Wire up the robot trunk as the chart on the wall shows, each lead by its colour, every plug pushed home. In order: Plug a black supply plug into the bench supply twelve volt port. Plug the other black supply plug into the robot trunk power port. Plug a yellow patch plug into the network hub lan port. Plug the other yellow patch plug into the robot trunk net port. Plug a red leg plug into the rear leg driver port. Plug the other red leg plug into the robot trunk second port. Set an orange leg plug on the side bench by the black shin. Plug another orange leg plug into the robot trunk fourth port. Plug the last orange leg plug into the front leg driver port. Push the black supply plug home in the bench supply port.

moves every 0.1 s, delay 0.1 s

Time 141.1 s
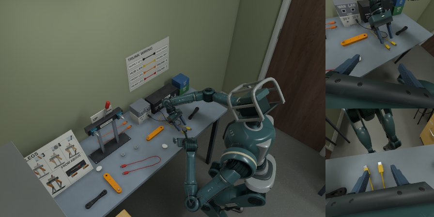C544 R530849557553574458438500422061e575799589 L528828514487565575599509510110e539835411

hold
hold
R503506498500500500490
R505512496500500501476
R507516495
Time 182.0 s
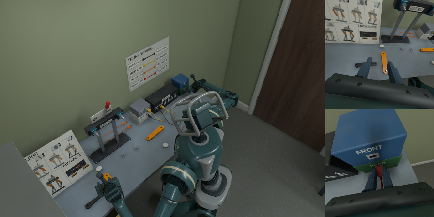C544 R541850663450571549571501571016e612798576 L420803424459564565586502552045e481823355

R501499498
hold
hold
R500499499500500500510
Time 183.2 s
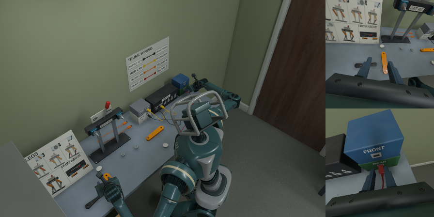C544 R543844659447570548568501574025e617799572 L420803424459564565586502552045e481823355

R495485469501484500500
R493489466501482500508
R492492465500481500500e508507489
R492494464499481500504e506509490
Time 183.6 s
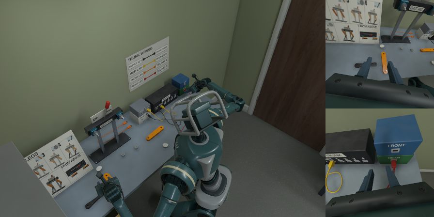C544 R541838644437570534547499588034e621802566 L420803424459564565586502552045e481823355

R492497463499481500500e506508490
R493499462500481500503e506507490
R493501462500481500500e505506491
R493502462499482500503e504506492
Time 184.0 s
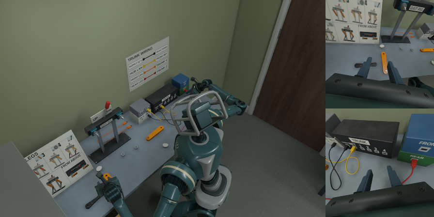C544 R537837628430570515520499598041e624805562 L420803424459564565586502552045e481823355

R493502462499482500500
R494502462499481500504
R495502463499481500500
R495502463500481500500e501504497
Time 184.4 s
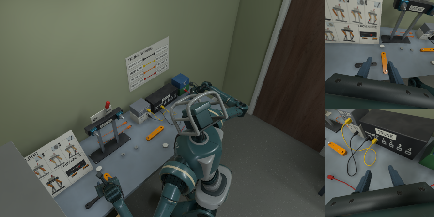C544 R535838612429570495492500600048e625806560 L420803424459564565586502552045e481823355

R494502463500481500500e500504498
R494502463499482500506e500502499
R495502462499482500500
R496502462500481500503
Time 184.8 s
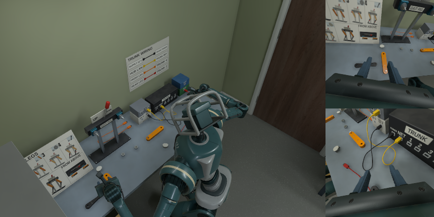C544 R532839595433570476466500594054e625807559 L420803424459564565586502552045e481823355

R496501462500481500500e498501502
R496502462499481500504
R496502463499482500500
R496504464500482500500
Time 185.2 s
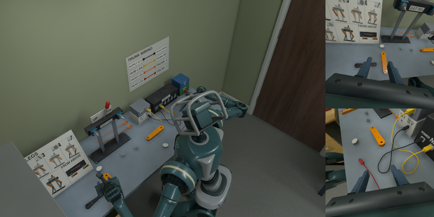C544 R530840579443570458441500580061e625806560 L420803424459564565586502552045e481823355

R497507465500482500500e495497508
R498509466500481500500e492499510
R498510467500481500500e491497512
R498511471500483500500e491494513
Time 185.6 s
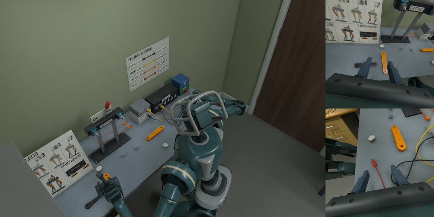C544 R529844564457571444421499561061e622805564 L420803424459564565586502552045e481823355

R498511476500486500500e490491514
R499510482500489500500e492488513
R500508488500492500500e492489511
R500505494500496500500e495494506
